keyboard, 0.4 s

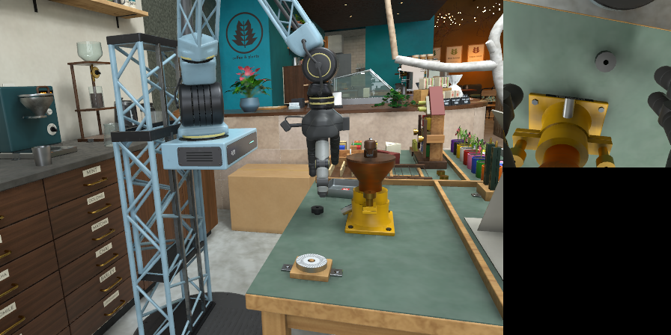R 170 238 928, 1 100 4, 20 -4 98, 139, tips 0 -83 177, 30 79 178, 0 79 178, -30 124 157. Camera 349, -1 21 98, 100 6 0

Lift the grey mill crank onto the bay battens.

> d42 r76 s56 e9 x18 thumb 0 6 -1 index 0 -6 -1 middle 0 -6 -1
